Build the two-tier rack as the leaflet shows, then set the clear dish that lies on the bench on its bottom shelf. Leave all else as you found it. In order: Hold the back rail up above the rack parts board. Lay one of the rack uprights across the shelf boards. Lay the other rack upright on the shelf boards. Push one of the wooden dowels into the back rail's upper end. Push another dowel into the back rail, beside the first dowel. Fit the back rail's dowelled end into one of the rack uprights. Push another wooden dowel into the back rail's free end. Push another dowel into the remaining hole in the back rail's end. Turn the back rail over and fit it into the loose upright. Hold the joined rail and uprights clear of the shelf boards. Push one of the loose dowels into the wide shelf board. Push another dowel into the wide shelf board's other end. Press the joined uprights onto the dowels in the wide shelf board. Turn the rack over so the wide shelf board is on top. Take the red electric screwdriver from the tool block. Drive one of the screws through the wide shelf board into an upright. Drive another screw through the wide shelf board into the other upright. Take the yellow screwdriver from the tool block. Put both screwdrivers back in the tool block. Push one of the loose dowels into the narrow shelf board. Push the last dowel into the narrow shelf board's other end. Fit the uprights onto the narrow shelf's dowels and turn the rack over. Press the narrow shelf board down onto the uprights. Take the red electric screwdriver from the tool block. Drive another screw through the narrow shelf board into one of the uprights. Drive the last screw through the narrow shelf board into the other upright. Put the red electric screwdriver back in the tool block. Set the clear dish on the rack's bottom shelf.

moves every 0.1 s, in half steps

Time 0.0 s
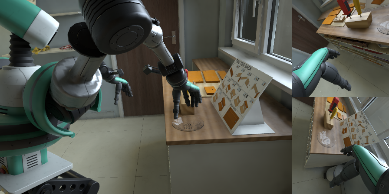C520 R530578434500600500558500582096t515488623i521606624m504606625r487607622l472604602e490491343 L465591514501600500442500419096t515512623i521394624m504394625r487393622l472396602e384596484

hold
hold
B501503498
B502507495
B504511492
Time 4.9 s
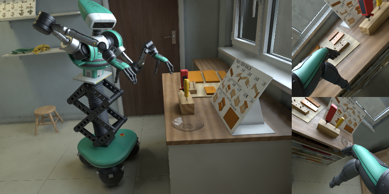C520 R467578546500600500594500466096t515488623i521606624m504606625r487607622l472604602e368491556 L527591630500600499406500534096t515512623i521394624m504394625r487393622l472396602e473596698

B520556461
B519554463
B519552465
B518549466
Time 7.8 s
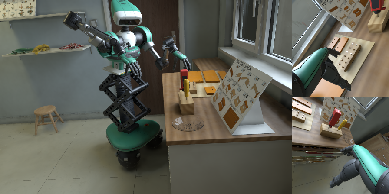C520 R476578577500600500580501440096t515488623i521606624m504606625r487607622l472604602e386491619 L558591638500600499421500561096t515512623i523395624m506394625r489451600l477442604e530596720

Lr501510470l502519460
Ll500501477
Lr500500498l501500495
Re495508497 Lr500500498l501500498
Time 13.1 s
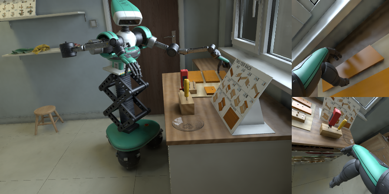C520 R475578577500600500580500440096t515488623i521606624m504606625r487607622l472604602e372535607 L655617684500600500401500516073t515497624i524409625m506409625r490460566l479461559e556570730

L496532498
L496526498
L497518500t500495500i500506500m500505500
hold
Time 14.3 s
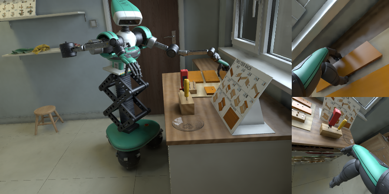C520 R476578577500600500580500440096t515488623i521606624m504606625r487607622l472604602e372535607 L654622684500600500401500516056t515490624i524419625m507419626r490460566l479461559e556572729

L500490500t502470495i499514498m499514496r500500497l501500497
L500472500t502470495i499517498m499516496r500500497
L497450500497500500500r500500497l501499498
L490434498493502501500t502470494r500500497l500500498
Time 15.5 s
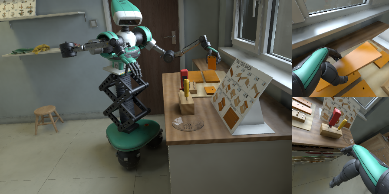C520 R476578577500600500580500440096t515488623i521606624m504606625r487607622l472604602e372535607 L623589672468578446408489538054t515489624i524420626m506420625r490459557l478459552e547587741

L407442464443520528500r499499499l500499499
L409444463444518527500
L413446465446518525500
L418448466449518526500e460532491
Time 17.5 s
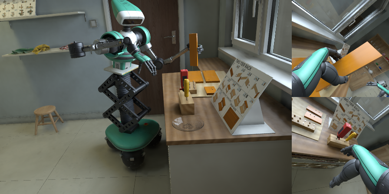C520 R500578583500600500589500455096t515488623i521606624m504606625r487607622l472604602e390535597 L592563680447500415415500553054t514489624i524420626m506420625r489458556l478458551e524602751

Lt504469494i498516497m500515497r500499500 B505500573
B505500577
B505500578
B505500577
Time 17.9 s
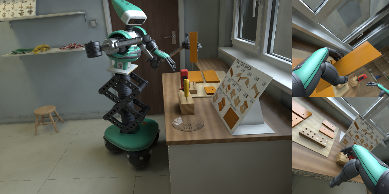C520 R530578597499600500597501476096t515488623i521606624m504606625r487607622l472604602e419535586 L597563712467500406406500533054t515489624i523420625m506420625r490457556l478458551e515602766

B505500574
B505499568
B504499560
B503500550
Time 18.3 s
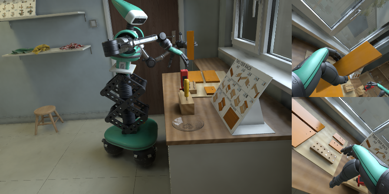C520 R552578614499600500600501495096t515488623i521606624m504606625r487607622l472604602e446535582 L596563740486501401401500514054t515489624i523420625m506420625r490457556l478458551e505602778

B503500539
B502500527
B501500514
hold
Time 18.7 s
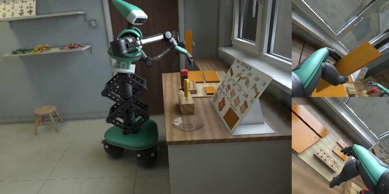C520 R559578621499600500600501502096t515488623i521606624m504606625r487607622l472604602e458535582 L594563750493500400400500507054t515489624i523420625m506420625r490457556l478458551e499602782

hold
hold
hold
R526512494500502500500t500501500i500499500m500499500r500499500l500499500
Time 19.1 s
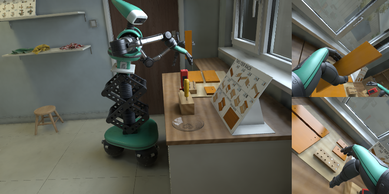C520 R559578621500600500600500502096t515488623i521606624m504606625r487607622l472604602e458535582 L594563750492500400400500508054t515489624i523420625m506420625r490457556l478458551e499602782

R554524487500504500500t500505501i500495501m500495500r500495500l500497502
R576536483500506500500i500495501
R589540480500506500500t500507501i500494501m500495500r500495500
R601544478499508498500i500496500m500495500r500495500l500497501
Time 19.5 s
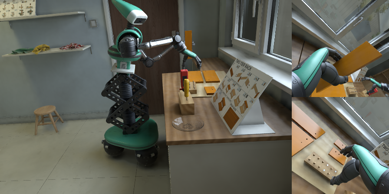C520 R576586617499600500600501497089t515495624i521598626m504600625r488600622l472601604e472537581 L594563749492501400400500508054t515489624i523420625m506420625r490457556l478458551e500602782

R606548476499510498500t500506501i500497500m500499500l500496502
R611550475500510497500t500517501i500492501m500496500
R611550475500508497500t500499500i500501500m500498500
R606548476497508497500i500502500e585524532
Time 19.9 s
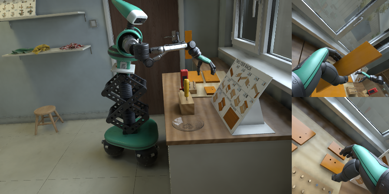C520 R599596612499600501600502491079t515502625i521595626m504597625r488597622l472598606e492544585 L594563749492501400400500508054t515489624i523420625m506420625r490457556l478458551e500602782

R599546477497508497500e581518537
R592538480497508497500
R583536482499508498500
R575532481499506498500
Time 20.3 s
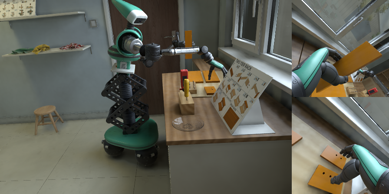C520 R618605607498600500599502486085t515497625i521597626m504597625r488597622l472598606e509548594 L594563749492501400400500508054t515489624i523420625m506420625r490457556l478458551e500602782

R569530483499506496500
R560526485499506496500
R550520488
R528510493499502498500
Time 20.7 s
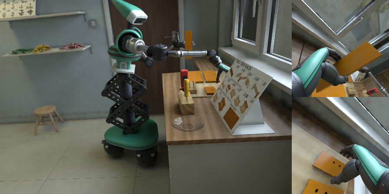C520 R629611605499600500599501483085t515497625i521597626m504597625r488597622l472598606e520551604 L594563749492501400400500508054t515489624i523420625m506420625r490457556l478458551e500602782

R510502497
Lt502469494
hold
hold
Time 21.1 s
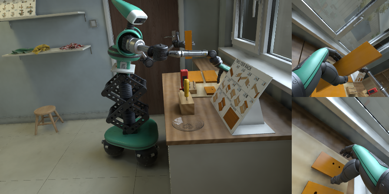C520 R630611604500600500598500483085t515497625i521597626m504597625r488597622l472598606e522552606 L594563749492500400400500508054t514489624i523420625m506420626r490457556l478458551e500602782

hold
R498498501
R498496501
hold
R500498500
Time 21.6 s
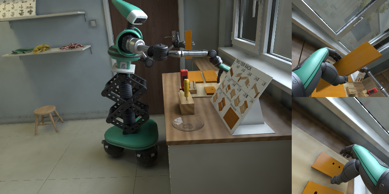C520 R630610604500600500598500483085t515497625i521597626m504597625r488597622l472598606e521552605 L594563749492500400400500508054t514489624i523420625m506420626r490457556l478458551e500602782

hold
hold
R500520503
R499542506
R498550507
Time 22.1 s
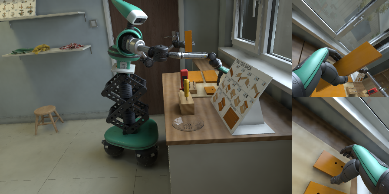C520 R630616605500600500598500483085t515497625i521597626m504597625r488597622l472598606e522554607 L594563749492500400400500508054t514489624i523420625m506420626r490457556l478458551e500602782

R499542506
R500532503
R500524500t500501500i500499500m500497500r500497500
R500514500t500507500i500493500m500492500r500492500l501496502
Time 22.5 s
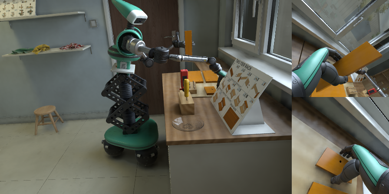C520 R630623606500600500598500483083t515497625i521596626m504595625r488595622l472597606e523557609 L594563749492500400400500508054t514489624i523420625m506420626r490457556l478458551e500602782

Rt500511500i500490500m500488500r500488500l501492503
Rt500510500i500490500m500495500r500495500l500491503
Rt500502500i500497500m500495500r500495500l500495502
Rt500499500i500502500m500499500r499500500l500495500
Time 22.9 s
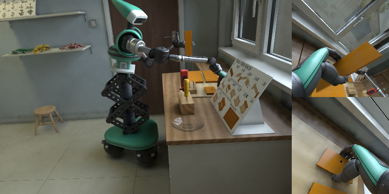C520 R630623606500600500598500483068t515504625i521587626m504587625r488587622l472589609e523557609 L594563749492500400400500508054t514489624i523420625m506420626r490457556l478458551e500602782

Rt501519499i500492500m500494499r500498500
Rt502541493i499480498m500490498r500495500
R499494498t504554484i499472495m500485497r501492500
R499480498t503552485m500484497
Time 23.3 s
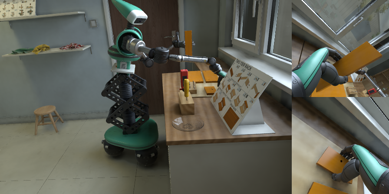C520 R630623606500600500598500483063t517509625i520587625m504587625r487587622l473585609e523557609 L594563749492500400400500508054t514489624i523420625m506420626r490457556l478458551e500602782

R498462504t502549485i500471495m501482497l500497500
R496452521499504498500t501543489i500475497m501484498
R494452541500510500500t500535493i500480498m501487498r500495500e493474485
R488466571500518500500t499526496i500485499m500490499r500497500e499478493
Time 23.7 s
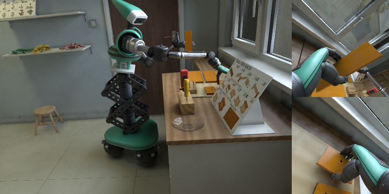C520 R629614612500600500597500478064t516508625i521587625m504587625r487586622l472582609e522553606 L594563749492500400400500508054t514489624i523420625m506420626r490457556l478458551e500602782

R484480595500524500500t498517498i500489499m500492499r500498500e505488503
R482490615500528500500t497512499i500492500m500494499e518498519
R481494626501530502500t497509500i500494500m501495500r501499500e528502534
R479498630501532502500i500495500e536506548
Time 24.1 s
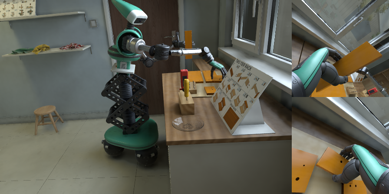C520 R625612636500600500591500458066t514505624i521586625m504586625r488587622l472582609e524552609 L594563749492500400400500508054t514489624i523420625m506420626r490457556l478458551e500602782

R479498630501532502500t500517500i500493500m500494500r500498500e540506560
R479500630500532500500t502528497i500488499m500491499r500497499e546508573
R480498629500532500500t503540493i500481498m500488498r500495499e545508585
R481498626500532503500t503540492i500480498m500487498e540508594
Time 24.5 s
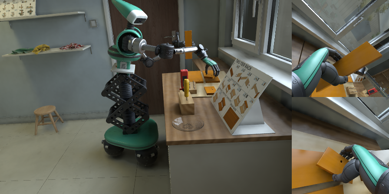C520 R621612663501600500578500437064t514507624i521586625m504586625r487586621l472582609e533554623 L594563749492500400400500508054t514489624i523420625m506420626r490457556l478458551e500602782

R481498620500530503500t503538493r500494500e535506600
R479500612500528500500t502535494i499481498m500488498e526506600
R482502602500524500500t501532495i499483499r500495500e518504596
R484506592500522500500t500528496i500485499m501490498r500496500
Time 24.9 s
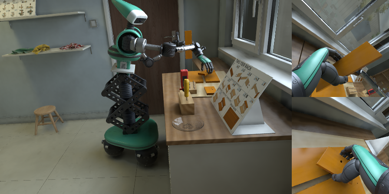C520 R618612686500600500564500423064t515507625i521586625m504586625r487586622l472582609e539555644 L594563749492500400400500508054t514489624i523420625m506420626r490457556l478458551e500602782

R486508581500520500500t500525497i500487499m501491498
R488508571500518500500t500524498m501491499
R489508563500514500500i500488499r500497500
R491514546500510500500m500492499
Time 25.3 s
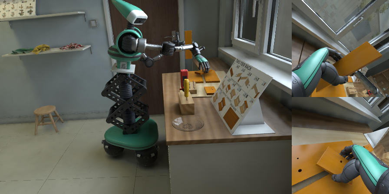C520 R615615701500600500554500416065t515506625i521585625m504586625r487586622l472582609e539556663 L594563749492500400400500508054t514489624i523420625m506420626r490457556l478458551e500602782

R494522531500508500500t500527497i500487500m500491499
R497526515t501531496i500486499r500496500
R499522506t500524498i500489500m500493499r500497500
R500512500t500508500i500496500m500497500r500499500
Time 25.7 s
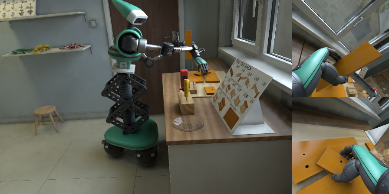C520 R615619704500600500552500414065t515506625i521586625m504586625r487586622l472582609e538558670 L594563749492500400400500508054t514489624i523420625m506420626r490457556l478458551e500602782

Rt500499500i500501500m500501500r500501500l500501500
Rt500498500m500501500r500501500l500502500 Lt504469494i499515498
Rt500498500i500502500m500502500r500502500l500503500
Rt500498500i500502500m500503500r500503500l500503500
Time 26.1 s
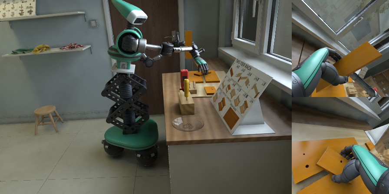C520 R615619704500600500552500414070t515503625i521588625m504587625r487588622l472585609e538558670 L594563749492500400400500508054t515489624i523420625m506420626r490457556l478458551e500602782

Rt500495500i500506500m500507500r500507500l500506500
Rt500492500i500510500m500513500r500510500l500513497
Rm500514500l500511496
Rt500497500m500511500
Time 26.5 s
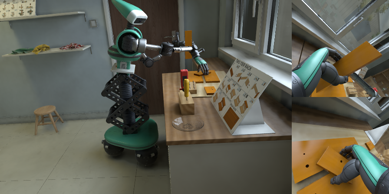C520 R615619704500600500552500414089t515495624i521598625m504600625r487598622l472596606e538558670 L594563750492500400400500508054t515489624i523420625m506420626r490457556l478458551e500602782

R500498497
R500478497
R499456493m500499500
R496454470500492500500m500496500e514480435
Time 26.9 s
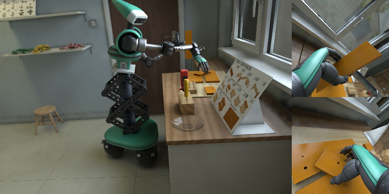C520 R615614703500600500552500415090t515495625i521598625m504603625r487598622l473595607e538556668 L594563750492500400400500508054t515489624i523420625m506420626r490457556l478458551e500602782

R493468437500482500500t500499500i500501500r501501500l499504498
R492482404500474500500
R490492385501470502500
R487498375501468502500
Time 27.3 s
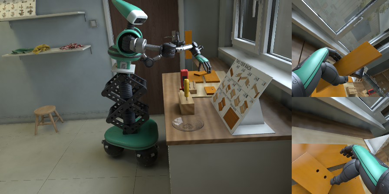C520 R613611682500600500568500426091t515494624i521599625m504600625r488599622l473596607e539555641 L594563749492500400400500508054t515489624i523420625m506420626r490457556l478458551e500602782

R485498373500466500500e457490357
R486498370500466500500e446484369
R486498370500466500500e436484382
R487498372501466502500e430486394
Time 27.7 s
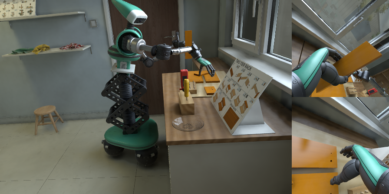C520 R610611655501600500584499446091t515494625i521599625m504600625r488599622l473596607e527553613 L594563749492500400400500508054t515489624i523420625m506420626r490457556l478458551e500602782

R488500374501466502500e426484408
R489500378500468500500 Lt502469494
R488496386500470500500
R487498395500472500500
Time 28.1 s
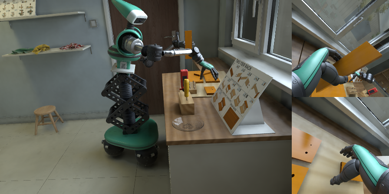C520 R607611630500600500594500467091t515494625i521599625m504600625r488599622l473596607e512550596 L594563749492500400400500508054t515489624i523420625m506420626r490457556l478458551e500602782

R491496402500474500500
R492498414500478500500
R493500424500480500500
R492500432499482498500
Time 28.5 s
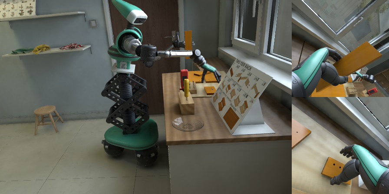C520 R605611612500600500599500483091t515494625i521599625m504600625r488599622l473596607e502548590 L594563749492500400400500508054t515489624i523420625m506420626r490457556l478458551e499602782

R493498444499486498500
R496498467500492500500
R498498488
hold
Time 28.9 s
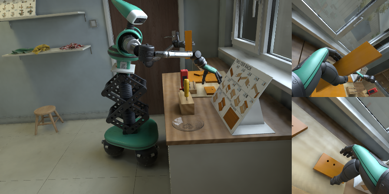C520 R605610606500600500599500488091t515494625i521599625m504600625r488599622l473596607e499547588 L594563749492500400400500508054t515489624i523420625m506420626r490457556l478458551e499602782

hold
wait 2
R498522504 L496510485500502500500e493504508
R498544507500498500500e505504503 L493524469500506500500e486506511
R498550507 L492538455500508500500e484508500
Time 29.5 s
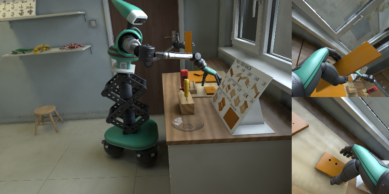C520 R604615607500600500599500489091t515494625i521599625m504600625r488599622l473596607e500548589 L593565746490501400400500510054t515489624i523420625m506420626r490457556l478458551e498603784

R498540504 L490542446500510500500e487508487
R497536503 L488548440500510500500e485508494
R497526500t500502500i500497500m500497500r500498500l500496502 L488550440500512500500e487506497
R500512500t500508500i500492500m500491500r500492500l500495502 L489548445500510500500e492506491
